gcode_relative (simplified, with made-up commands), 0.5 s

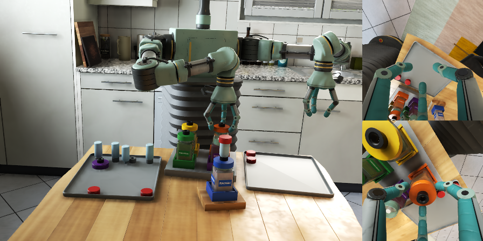R 386 -1 144, 1 0 -100, -14 99 0, 62, tips 0 -39 146, 34 19 146, -34 19 146. L 441 334 209, 0 0 -100, 71 71 0, 49, tips 0 33 147, 28 -16 147, -28 -16 146. Base. Camera 1587 -380 525, -94 18 -28, 18 98 4

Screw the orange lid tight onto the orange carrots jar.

T1 G91 G1 X0.3 Y0.1 Z0.4 A-0.2 B0.1 C57.5 S65.3
T1 M100 (thumb) 0.0 -1.1 0.0
T1 M100 (index) 1.0 0.6 0.0
T1 M100 (middle) -1.6 1.4 1.0
T2 G91 G1 X0.0 Y0.0 Z0.0 A0.0 B0.0 C0.0 S48.8
